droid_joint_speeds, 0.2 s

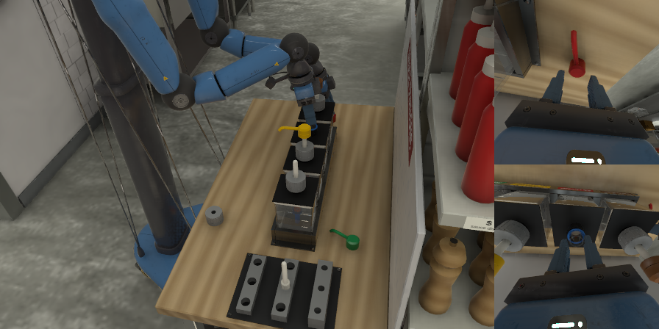R joints -27 11 97 -3 -98 11, 493 -20 204, 18 4 -98, -25 97 -1, 30. L joints 6 3 78 1 -61 -1, 520 258 55, 34 3 -94, -8 100 0, 46. Torso joints 826. Base. Camera 656 -1042 920, -26 71 -65, 96 26 -10

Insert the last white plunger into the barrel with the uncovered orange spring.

[0.00, 0.00, 0.00, 0.00, 0.00, 0.00, 0.68, 0.00, 0.00, 0.00, 0.00, 0.00, 0.00, 0.51, 0.000, 0.000, 0.000, 0.00]
